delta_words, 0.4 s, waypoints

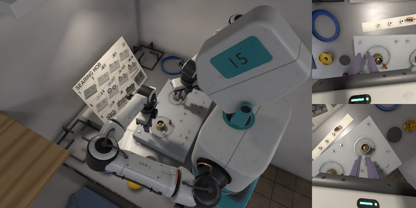R 125 909 698, -6 98 20, 96 0 29, 22. L -45 921 521, 0 100 0, 36 0 93, 23. Base. Camera 1032, -1 81 58, 100 1 0

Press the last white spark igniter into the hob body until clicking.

R left 1 down 9 away 5 tipnear 11 tipright 3 L right 0 tipaway 0 B500500500
